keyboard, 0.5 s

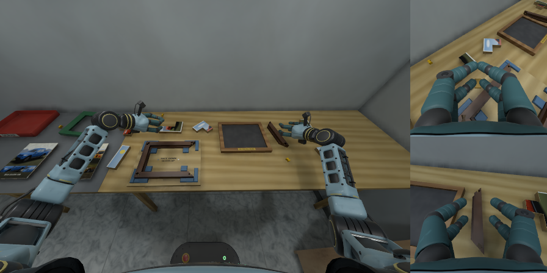R 422 499 513, -16 53 83, 98 0 19, 39, tips 19 -28 131, 19 28 131, -19 28 131, -19 -28 131. L -214 440 481, 57 58 58, 71 0 -70, 0, tips 19 5 130, 19 -8 131, -19 -11 131, -19 9 131. Base. Head 0 48. Camera 592, 0 74 67, 100 0 0

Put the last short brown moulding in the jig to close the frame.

R> a7 f39 w30
